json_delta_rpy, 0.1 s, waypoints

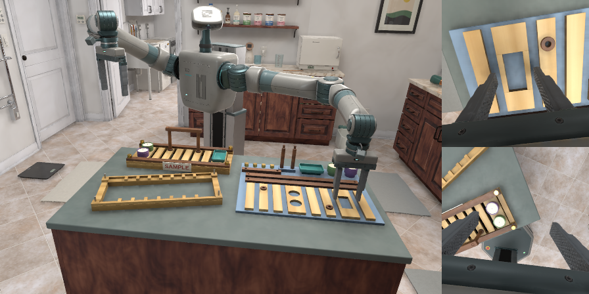R 603 1 318, 0 0 -100, 0 -100 0, 128. L 314 882 45, 0 0 -100, 53 -85 0, 65. Base. Camera 1325 1126 636, -72 -57 -40, -63 78 2

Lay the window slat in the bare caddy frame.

{"right": {"position": {"x": 0.2, "y": 0.0, "z": 0.2}, "rotation": {"roll": 0.0, "pitch": -0.1, "yaw": 0.0}}, "left": {"position": {"x": 0.1, "y": 0.2, "z": -15.7}, "rotation": {"roll": -0.1, "pitch": -0.6, "yaw": -0.2}}, "base": {"forward": 0.8, "left": -0.1, "turn_left": 0.0}}
